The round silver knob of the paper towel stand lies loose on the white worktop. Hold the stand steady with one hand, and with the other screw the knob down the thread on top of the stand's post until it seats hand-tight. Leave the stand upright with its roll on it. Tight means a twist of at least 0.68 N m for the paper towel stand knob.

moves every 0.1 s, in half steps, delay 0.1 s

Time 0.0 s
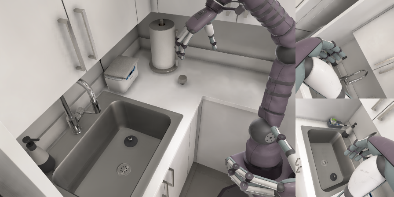C544 R534621433500600500405500469114t515476637i521609641m504609641r487610636l472611618e621632438 L549615324449500586585485550114t515524637i521391641m504391641r487390636l472389618e685646282

hold
Rm500498500
Ri498500500m500476498r500488501l500497502
Ri496500500m501443479r501451491l498472508
Ri495500500m502434452r502429464l501433494
Ri496500500m502457447r504442438l505425459
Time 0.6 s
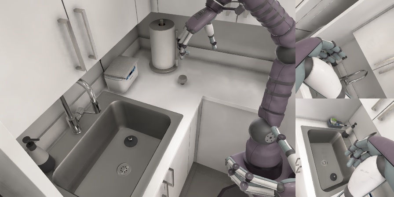C544 R534621433500600500405500469096t515476637i518609641m505564628r488574632l471591625e621632438 L549615324449500586585485550114t515524637i521391641m504391641r487390636l472389618e685646282

Rm502484464r502473452l506456439
Rl504489455
Rm500499495r501499492l501503482
Rt500501500i500499500r500501494l501501495
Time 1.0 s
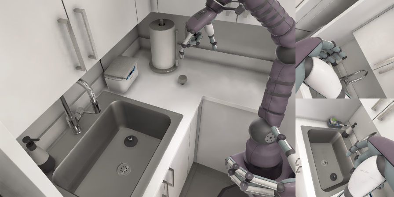C544 R534621433500600500405500469082t515475637i515609641m507535582r491531576l477531566e621632438 L549615324449500586585484550114t515524637i521391641m504391641r487390636l472389618e685646282

R497506510503504500500t500511502i500488500r500501495
R493516528510508498500t500514502i500488500
R484530557518516497500t500515502i500488500
R476542586527522496500i500488500
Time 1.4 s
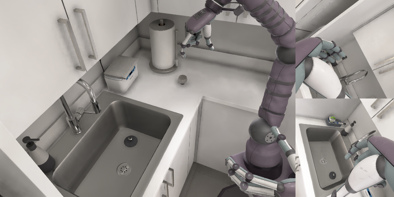C544 R534623435501600502404501471066t515486639i515598641m506535580r491532570l478531563e621632437 L549615324449500586585484550114t515524637i521391641m504391641r487390636l472389618e685646282

R467552607535526495500i500488499
R461556618538526495500i500488494
R455558621541526494500t500504498i500488486
R451556623543524494500t500508496i500488484
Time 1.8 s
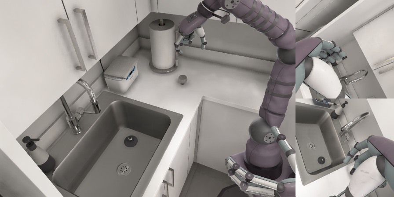C544 R529631452505598519401508485050t515493640i515582636m506535580r491532570l478531563e622631436 L549615324449500586585485550114t515524637i521391641m504391641r487390636l472389618e685646282

R448554623543522494500t500511490i500496492
R446552623543520494500t500511485i500497496
R444552622543520494500t500508487
R443550624545518493500t499504492
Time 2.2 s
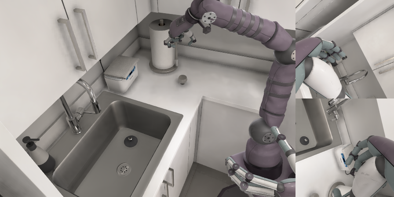C544 R521639473511591539401513499032t516508627i515573624m506535580r491532570l478531563e618630435 L549615324449500586585484550114t515524637i521391641m504391641r487390636l472389618e685646282

R441550622545518493500t499503496
R440548624545518493500
R440548624543516494500
R440546624543516494500
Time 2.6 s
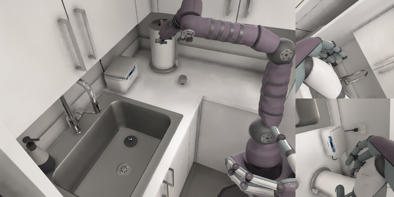C544 R513646493520579557402516513027t515512622i515572623m506535580r491532570l478531563e611629434 L549616324449500586585484550114t515524637i521391641m504391641r487390636l472389618e685646282

R439544626545516495500
R440544627546516494500
R440544627546514494500
R442544628545514493500
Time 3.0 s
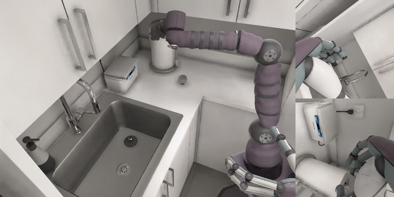C544 R504652513529563572404515525027t515512622i515572623m506535580r491532570l478531563e599630436 L548616324449500586585484550114t515524637i521391641m504391641r487390636l472389618e685646282

R442540631545514493500
R445538633545516493500
R448536636545516495500
R454534638545518495500
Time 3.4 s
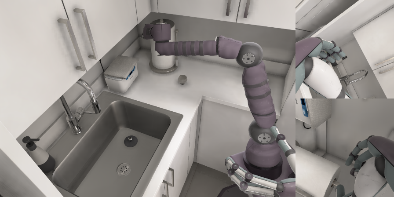C544 R496657534538544581408512537027t515512622i515572623m506535580r491532570l478531563e584634439 L548616324449500586585484550114t515524637i521391641m504391641r487390636l472389618e685646282

R464528633542516496500
R474522621538516498500
R486512602533514498500
R497506583526512500500
